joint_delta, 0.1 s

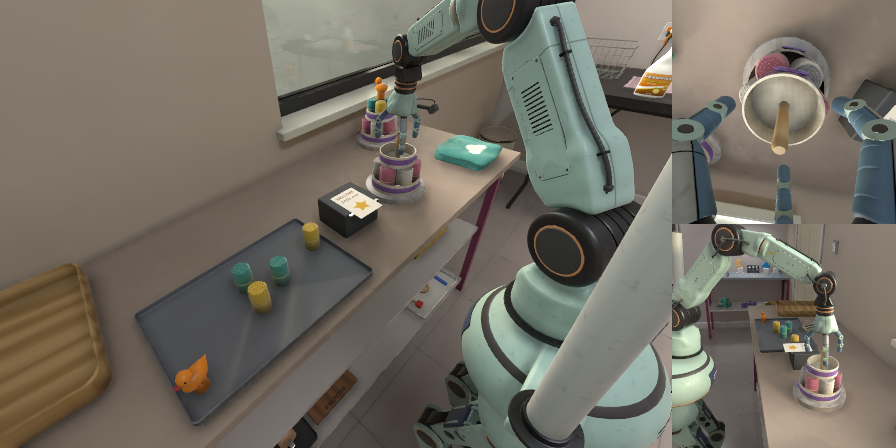R joints 27 30 81 3 60 -102, 523 -257 182, 8 -3 -100, 27 96 -1, 119, tips 0 -68 147, 58 33 147, -58 33 147. Torso joints 311. Base. Camera 9 504 595, 56 -52 -64, -71 -71 -5

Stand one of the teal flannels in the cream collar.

R488479482497544515501t500501500i500500500m500500500
